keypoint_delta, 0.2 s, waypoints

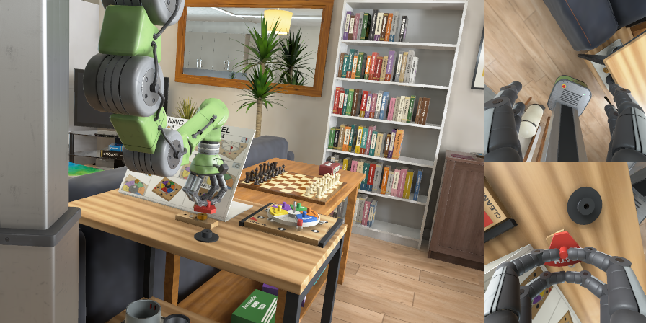R -76 359 1089, -1 100 0, -78 -1 -63, 6, tips 18 -13 130, 18 10 131, -18 6 129, -18 -6 129. L -629 231 1029, 0 100 0, 89 0 45, 126, tips 18 74 147, 18 -74 147, -18 -74 147, -18 74 147. Base. Camera 422, 2 20 98, 100 -9 0

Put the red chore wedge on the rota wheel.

R548499502489499501513499498t500510495i500485491m500488493r500512493 L500500500500500500500500500 B500500500
